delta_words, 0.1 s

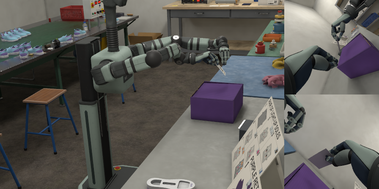R 368 601 2081, 77 61 -21, 59 -79 -15, 0, tips 13 33 104, 20 42 105, 5 43 105, -9 36 47. L 431 636 2206, -3 81 -59, 2 59 81, 0, tips 12 -35 104, 20 -40 105, 5 -41 105, -8 -35 50. Base. Camera 843, -2 34 94, 100 6 0

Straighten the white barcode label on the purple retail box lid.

R left 2 up 5 away 31 ccw 1t501508497i499494498m499496498r500500500 L right 1 down 1 cw 1 tipright 1t501497499i500499500m500501500r500500500 B500500500
